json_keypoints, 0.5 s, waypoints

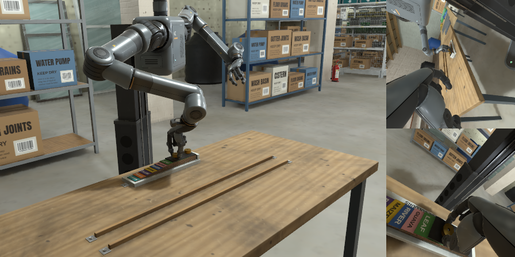R 200 -362 58, -1 -1 -100, -72 70 0, 8, tips 17 30 123, 25 65 124, 6 44 66, -13 41 58. L 384 301 218, 47 -26 -84, 35 93 -9, 36, tips 17 -10 113, 27 -82 114, 6 -44 74, -13 -40 66. Base. Camera 532 -1568 525, -21 94 -28, 98 21 -2
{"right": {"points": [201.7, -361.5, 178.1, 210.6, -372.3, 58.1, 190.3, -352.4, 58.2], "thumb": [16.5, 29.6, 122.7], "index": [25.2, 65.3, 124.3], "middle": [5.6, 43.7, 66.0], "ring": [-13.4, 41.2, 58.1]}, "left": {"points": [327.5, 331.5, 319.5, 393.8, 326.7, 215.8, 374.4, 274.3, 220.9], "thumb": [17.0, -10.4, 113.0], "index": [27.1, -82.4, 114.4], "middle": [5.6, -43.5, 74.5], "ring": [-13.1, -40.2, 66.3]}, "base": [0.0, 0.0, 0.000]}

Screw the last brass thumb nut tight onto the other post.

{"right": {"points": [201.0, -361.6, 178.4, 204.8, -370.8, 58.4, 195.5, -353.1, 58.5], "thumb": [21.1, 57.0, 111.5], "index": [22.2, 37.5, 111.4], "middle": [5.6, 44.7, 63.3], "ring": [-13.4, 42.6, 56.3]}, "left": {"points": [327.6, 332.1, 319.3, 394.0, 327.7, 215.5, 374.2, 274.7, 220.6], "thumb": [17.1, -10.3, 113.0], "index": [26.8, -82.4, 114.4], "middle": [5.6, -43.5, 74.6], "ring": [-13.4, -40.7, 66.1]}}
